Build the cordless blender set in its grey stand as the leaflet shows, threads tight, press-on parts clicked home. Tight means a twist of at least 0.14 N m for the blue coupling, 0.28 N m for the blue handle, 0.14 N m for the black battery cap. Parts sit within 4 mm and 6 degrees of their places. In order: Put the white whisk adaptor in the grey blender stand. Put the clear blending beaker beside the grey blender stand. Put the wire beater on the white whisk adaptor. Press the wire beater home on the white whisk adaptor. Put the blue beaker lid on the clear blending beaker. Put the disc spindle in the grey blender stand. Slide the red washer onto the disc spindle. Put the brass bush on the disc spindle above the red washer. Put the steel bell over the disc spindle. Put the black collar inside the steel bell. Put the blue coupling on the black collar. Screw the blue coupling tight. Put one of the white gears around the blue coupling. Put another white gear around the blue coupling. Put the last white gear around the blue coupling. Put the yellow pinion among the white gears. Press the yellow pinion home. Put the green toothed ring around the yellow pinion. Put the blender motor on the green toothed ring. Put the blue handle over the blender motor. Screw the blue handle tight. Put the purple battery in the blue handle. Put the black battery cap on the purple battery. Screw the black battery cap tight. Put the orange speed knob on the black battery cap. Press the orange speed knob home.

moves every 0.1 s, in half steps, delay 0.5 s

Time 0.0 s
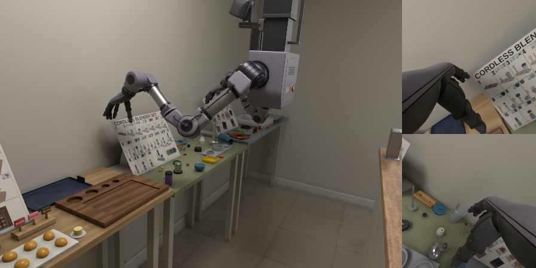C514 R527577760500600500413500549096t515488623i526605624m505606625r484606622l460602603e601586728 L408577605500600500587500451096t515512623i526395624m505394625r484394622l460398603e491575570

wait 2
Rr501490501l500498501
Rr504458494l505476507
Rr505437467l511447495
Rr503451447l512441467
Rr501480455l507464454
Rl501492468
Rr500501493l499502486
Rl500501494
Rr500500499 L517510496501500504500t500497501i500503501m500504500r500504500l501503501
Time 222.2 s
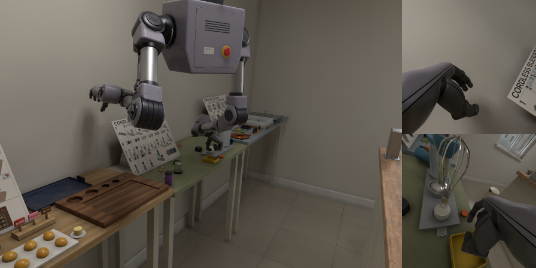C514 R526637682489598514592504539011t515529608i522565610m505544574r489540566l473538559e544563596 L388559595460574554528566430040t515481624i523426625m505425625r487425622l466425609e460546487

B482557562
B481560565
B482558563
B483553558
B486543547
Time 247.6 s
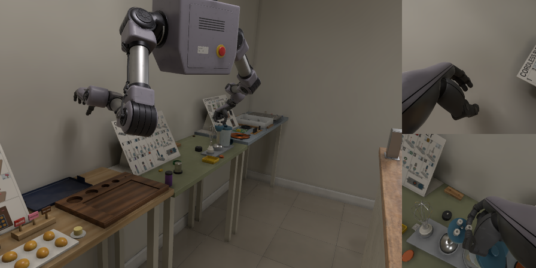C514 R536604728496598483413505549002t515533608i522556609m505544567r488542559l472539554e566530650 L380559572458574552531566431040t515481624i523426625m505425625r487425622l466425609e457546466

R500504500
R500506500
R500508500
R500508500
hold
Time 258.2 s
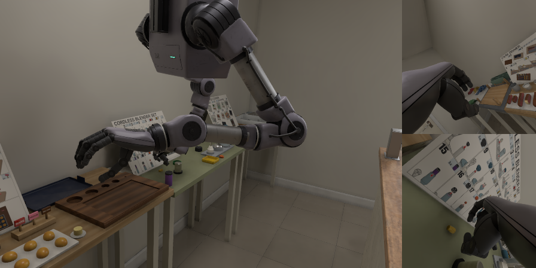C514 R458640626520588543435479573014t515527609i523567610m505543574r489540566l473537559e503532596 L445559401441574467573566518040t515481624i523426625m505425625r487425622l466425609e562546458

R480544488500496500500
R482548490500494500500
R490542498
R497524503500498500500
hold
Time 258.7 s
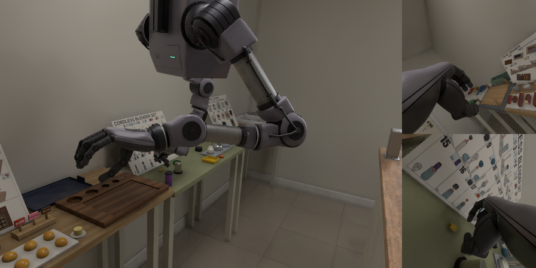C514 R458641626521588543435480573014t515527609i523567610m505543574r489540566l473537559e503532596 L445559401441574467573566518040t515481624i523426625m505425625r487425622l466425609e562546458

Rt502503501i500496500
Rt502504501i500495500
Ri500495500
Ri500495500
Ri500495500
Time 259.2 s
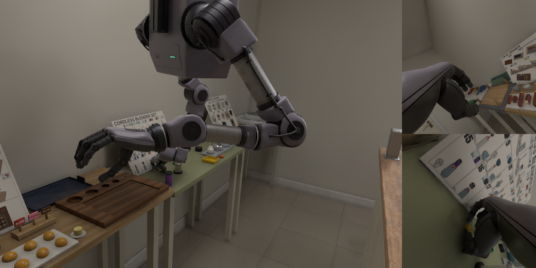C514 R455650624519588544433480571013t514528607i523567610m505543574r489540566l473537559e497540592 L445559401441574467573566518040t515481624i523426625m505425625r487425622l466425609e562546458

Rt502501502i500495500
Rt501502502i499495500
Rt501503501i499495500
Rt502500500i500499499
Rt502502499i500498498m500500499r500500499
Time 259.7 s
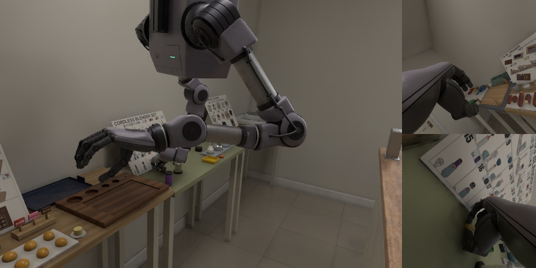C514 R455650624519588543433480571005t514532607i522560610m505543574r489540566l473537559e497540592 L445559401441574467573566518040t515481624i523426625m505425625r487425622l466425609e562546458

Rt503505498i500496497m500500497r500500497l500500498
Ri499494497
Rt502506499i499493497m500500497r500500497l500500497
Rm500500497r500500497
Rm500500497l500500498
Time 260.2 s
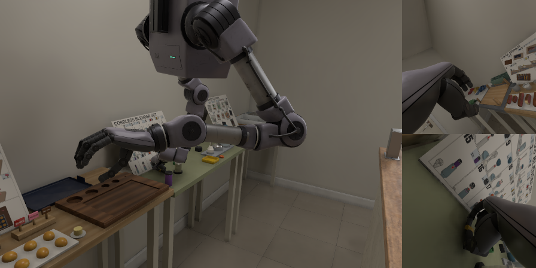C514 R455650624519588543433480571002t514533608i522555610m505543574r489540566l473537559e497540592 L445559401441574467573566518040t515481624i523426625m505425625r487425622l466425609e562546458

Rm500500497r500500497l500500498
hold
R491490492496500501500m500500497r500501497l500501498
R476468477491502504500
R457450460484502509500t502505498i500495497m500500497r500501498l500501498
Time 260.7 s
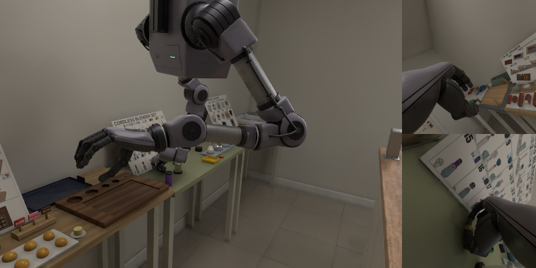C514 R455650624519588544433480571001t514533607i522555609m505544569r489540561l473537556e497540592 L445559401441574467573566518040t515481624i523426625m505425625r487425622l466425609e562546458

R446448448477502511500m500501498r500501499
R437448440475502513500t502504499i500496498r500501499l500501499
R434448435474502515500t502503499r500501500
R436450435474500515500l500501500
R436450433472500515500i500497498m500500501
R436460433472500515500t501503498m500500502r500500501l500500501
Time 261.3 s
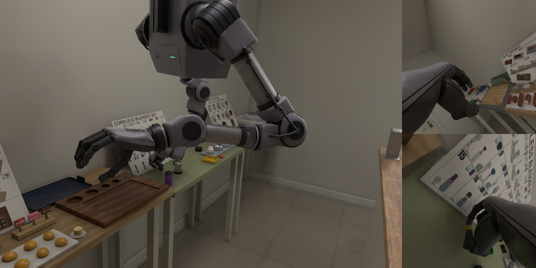C514 R450644619517591537434482573001t514533608i522555610m505544564r488541557l473538553e500536594 L445559401441574468573566518040t515481624i523426625m505425625r487425622l466425609e562546458

R433474431472500515500t500503499r500499502
R431488428470498516500m500500502
R432496426470498516500l500500501
R432500424470496518500
R433500422468496518500
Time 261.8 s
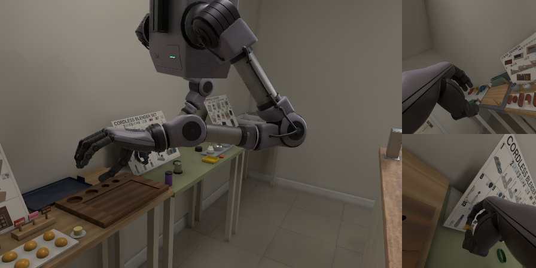C514 R432631601505599514437492577002t515533608i522555610m505545563r488543556l472540552e502531598 L445559401441574467573566518040t515481624i523426625m505425625r487425622l466425609e562546458

R433496422468496518500
R436490425468496518500t501504498
R442474428470494518500t501505498i500496498m500500499l500500499
R449454434472494518500m500500498r500501499
R452438439472494518500r500501498l500501498
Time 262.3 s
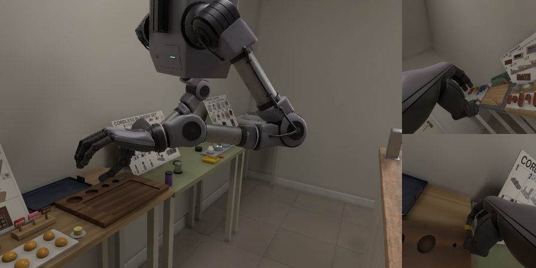C514 R412627579488598484435505576002t514533608i522555610m505545566r488542558l472539553e497538595 L445559401441574467573566518040t515481624i523426625m505425625r487425622l466425609e562546458

R454430439472494517500t501504498m500500498
R457426442472494517500t501502499i500497499m500500501r500499500l500499500
R461422443474492517500r500499502l500499501
R466422448474492517500t501503499l500499502
R466416448473492519500m500500501
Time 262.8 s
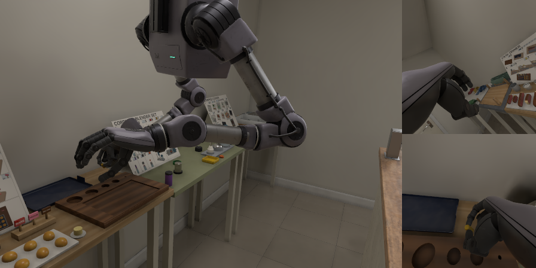C514 R397622560476588460431513571002t514533608i522555610m505545565r488542558l472539553e493542592 L445559401441574467573566518040t515481624i523426625m505425625r487425622l466425609e562546458

R471418453473492519500
R475416454474492517500
R478418459476494515500
R483426466480494516500m500499501r500500501
R489446475485496511500
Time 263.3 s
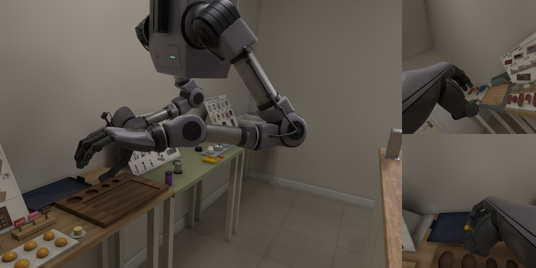C514 R385601544467571438424519562002t514533608i522555610m505545565r488542558l473539553e492543591 L445559401441574467573566518040t515481624i523426625m505425625r487425622l466425609e562546458

R496474489493498505500
hold
R500500500
hold
B500500498
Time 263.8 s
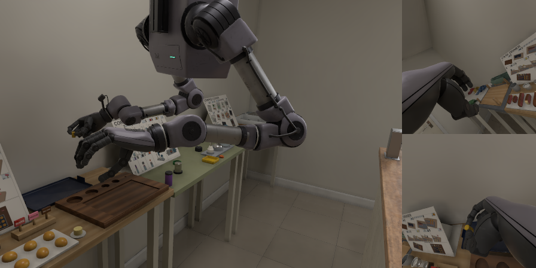C514 R378577531461549422417519553001t514533608i522555610m505544566r488542559l473539553e490544591 L445559401441574467573566518040t515481624i523426625m505425625r487425622l466425609e562546458

B500499493
B499499486
B499498478
B499497470
B499496462
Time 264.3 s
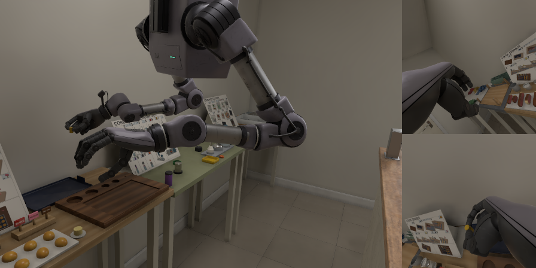C514 R378575530461547421417519552001t514533608i522555610m505544567r488542559l473539553e490545591 L445559401441574467573566518040t515481624i523426625m505425625r487425622l466425609e562546458

B498496456
B498495449
B498495444
B498494438
B497494433
